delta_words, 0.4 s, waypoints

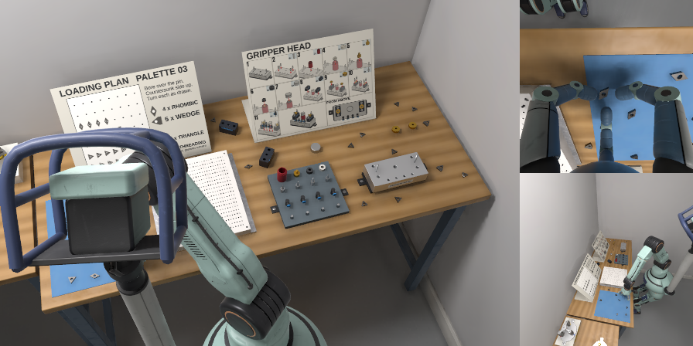R -374 1394 656, -1 100 0, -97 -1 26, 30, tips 0 -23 132, 20 11 133, -20 12 133. Base. Camera 1409, 0 83 56, 100 1 0

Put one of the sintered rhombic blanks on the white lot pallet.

R down 4 tipaway 0 open 1t500500500i500500500m500500500
